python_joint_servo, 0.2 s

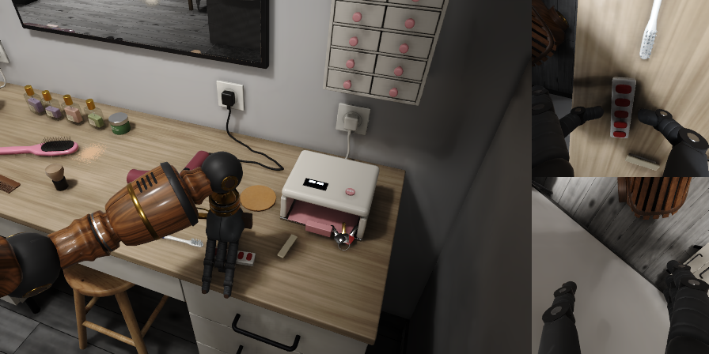R joints -13 0 126 0 -114 -90, 348 -237 786, 0 0 -100, 0 100 0, 126, tips 0 -75 145, 23 74 147, 0 74 147, -23 74 147. L joints 17 32 83 33 -102 -129, 525 460 793, -1 -3 -100, 57 82 -3, 44, tips 0 32 129, 23 -100 131, 0 -30 131, -23 -102 129. Torso joints 755. Camera 380 -65 1492, 30 69 -66, 91 -41 0
right.servo_j([-0.221, 0.002, 2.202, 0.001, -1.982, -1.570])
right.gripper.move(0.126)
right.move_thumb(0.000, -0.075, 0.145)
right.move_index(0.023, 0.074, 0.147)
right.move_middle(0.000, 0.074, 0.147)
right.move_ring(-0.023, 0.074, 0.147)
left.servo_j([0.299, 0.561, 1.446, 0.571, -1.780, -2.244])
left.gripper.move(0.044)
left.move_thumb(0.000, 0.032, 0.129)
left.move_index(0.023, -0.100, 0.131)
left.move_middle(0.000, -0.030, 0.131)
left.move_ring(-0.023, -0.102, 0.129)
torso.move(0.755)

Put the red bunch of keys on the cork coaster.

left.servo_j([0.324, 0.573, 1.482, 0.595, -1.824, -2.179])
left.gripper.move(0.043)
left.move_index(0.023, -0.104, 0.128)
left.move_middle(0.000, -0.029, 0.131)
left.move_ring(-0.023, -0.102, 0.130)
